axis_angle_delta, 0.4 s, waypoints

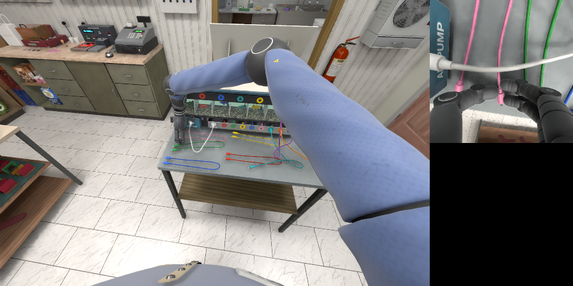R 791 305 9, -8 9 -99, -98 -20 6, 4, tips 0 -16 158, 15 7 160, -15 14 160. Base. Camera 138 11 707, 68 9 -73, 13 -99 0

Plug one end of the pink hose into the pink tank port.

position: 0.5 -2.6 3.4; rotation: 0.17 -0.99 0.00 1.9; gripper: 0.0; thumb: 0.0 0.3 -0.2; index: 0.0 -0.2 -0.1; middle: 0.0 -0.3 -0.2
base: 0.0 0.0 0.0
